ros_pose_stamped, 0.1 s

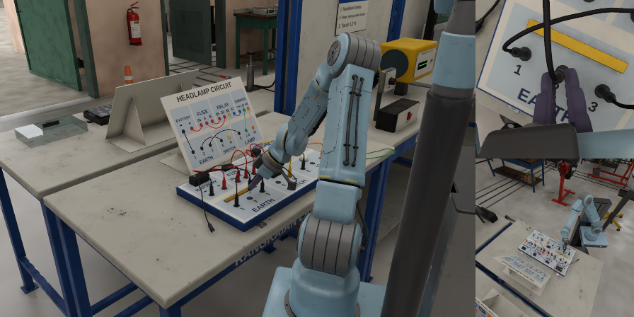R 312 -354 52, 58 9 -81, 13 -99 -2, 10. Base. Camera 55 708 666, 25 -87 -43, -96 -28 0
pose: {position: {x: 0.3116, y: -0.3544, z: 0.0519}, orientation: {x: -0.950, y: -0.061, z: -0.306, w: 0.029}}
gripper: {position: 0.0102}
base: {forward: 0.0000, left: 0.0000, turn_left: 0.000}

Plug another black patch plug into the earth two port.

pose: {position: {x: 0.3118, y: -0.3550, z: 0.0445}, orientation: {x: -0.950, y: -0.060, z: -0.306, w: 0.029}}
gripper: {position: 0.0000}
